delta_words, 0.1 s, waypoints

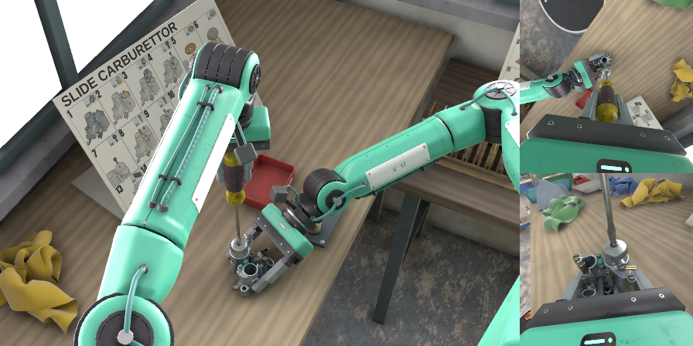R -33 1033 648, -72 46 -52, -58 1 82, 75. L -47 775 663, 1 100 2, -100 1 -10, 31. Base. Camera 1053, -1 76 65, 100 1 0

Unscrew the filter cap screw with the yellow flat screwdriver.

R right 0 tipaway 0 close 10 L right 1 down 1 away 1 tipnear 1 tipleft 1 close 31 B500501500
